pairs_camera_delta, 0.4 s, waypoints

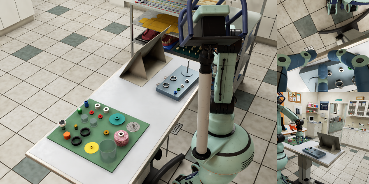R 453 -105 1703, 1 77 64, -100 5 -5, 23, tips 0 -21 146, 16 9 145, -16 9 145. Base. Camera 1225, 0 -76 -64

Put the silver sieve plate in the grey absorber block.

position x=-151 y=-5 z=+52 rotation rx=+0.6 ry=+19.1 rz=+16.2 grip=+5 thumb thumb_x=+0 thumb_y=-1 thumb_z=+1 index index_x=+3 index_y=+2 index_z=+1 middle middle_x=-3 middle_y=+2 middle_z=+1 | base forward=+0 left=+0 turn_left=+0.0
